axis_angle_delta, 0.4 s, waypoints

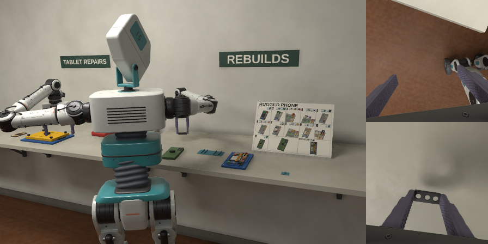R 571 -269 63, 1 0 -100, -9 -100 0, 55. L 269 410 179, 0 0 -100, 0 -100 0, 128. Base. Camera -1397 -172 616, 97 -5 -24, -6 -100 -4

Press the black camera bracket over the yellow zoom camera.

right position: -8.8 -7.5 0.4; rotation: 0.01 0.01 -1.00 26.2; gripper: 4.7
left position: 0.0 0.0 0.0
base: 0.0 0.0 0.0
